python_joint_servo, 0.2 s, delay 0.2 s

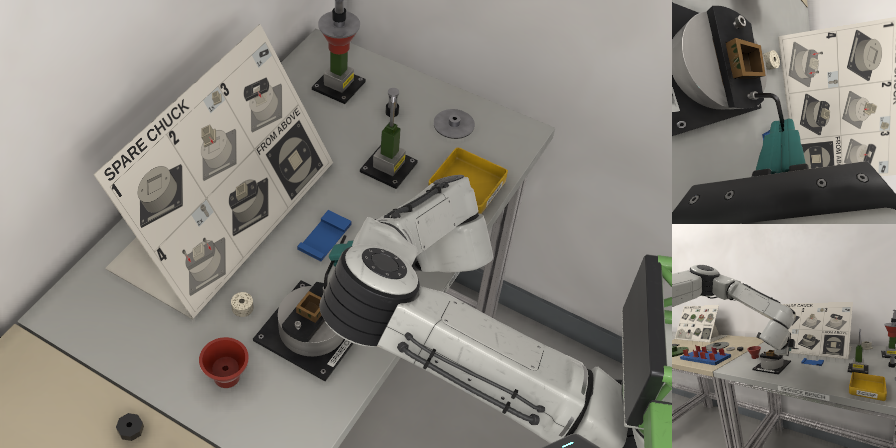R joints 9 105 114 109 -40 -87 -26, 762 -379 101, 85 -16 -51, 49 -15 86, 4. Torso joints 348. Base. Camera 614 553 1320, 11 -63 -77, -99 -17 0
arm.servo_j([0.165, 1.826, 1.981, 1.907, -0.701, -1.519, -0.452])
arm.gripper.move(0.004)
torso.move(0.348)
base.move(0.000, 0.000, 0.000)

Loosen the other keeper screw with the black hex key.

arm.servo_j([0.248, 1.768, 1.950, 1.717, -0.797, -1.685, -0.547])
arm.gripper.move(0.000)
